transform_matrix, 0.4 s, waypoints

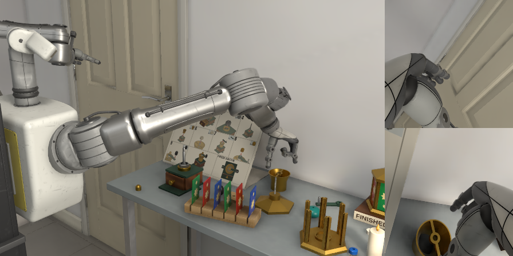R 756 -391 103, 0 1 -100, 86 -51 -1, 64, tips 10 -4 134, 16 106 135, 7 47 80, -11 43 71. L 576 419 405, 94 -4 -33, -5 -100 -2, 104, tips 9 10 133, 25 -112 135, 7 -113 135, -11 -113 131. Base. Camera -516 -1054 690, 73 61 -31, 64 -77 0
right matrix: 0.512 0.859 -0.004 0.756 0.859 -0.512 0.007 -0.391 0.004 -0.007 -1.000 0.103; gripper: 0.064; thumb: 0.010 -0.004 0.134; index: 0.016 0.106 0.135; middle: 0.007 0.047 0.080; ring: -0.011 0.043 0.071
left matrix: 0.326 -0.050 0.944 0.576 -0.032 -0.999 -0.042 0.419 0.945 -0.017 -0.327 0.405; gripper: 0.104; thumb: 0.009 0.010 0.133; index: 0.025 -0.112 0.135; middle: 0.007 -0.113 0.135; ring: -0.011 -0.113 0.131
base: 0.000 0.000 0.000

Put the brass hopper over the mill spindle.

right matrix: 0.512 0.859 -0.003 0.756 0.859 -0.512 0.006 -0.391 0.004 -0.005 -1.000 0.103; gripper: 0.066; thumb: 0.010 -0.006 0.134; index: 0.019 0.108 0.135; middle: 0.006 0.049 0.096
left matrix: 0.325 -0.050 0.945 0.576 -0.032 -0.999 -0.042 0.420 0.945 -0.017 -0.326 0.405
